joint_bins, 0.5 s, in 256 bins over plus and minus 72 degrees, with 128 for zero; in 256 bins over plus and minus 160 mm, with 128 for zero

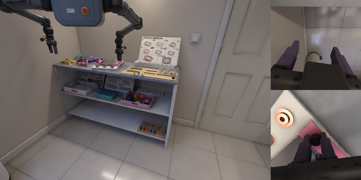R joints 66 36 -94 85 -69 -18 -3, 471 -216 882, 0 0 -100, -65 -76 0, 25. L joints 88 89 -112 121 -69 -12 87, 301 450 992, 0 0 -100, -53 -85 0, 76. Torso joints 712. Base. Camera -1108 -375 1239, 90 -2 -44, -2 -100 1

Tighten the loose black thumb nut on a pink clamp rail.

118 128 144 126 120 120 224 0 128 128 128 128 128 128 128 207 129 128 128 128
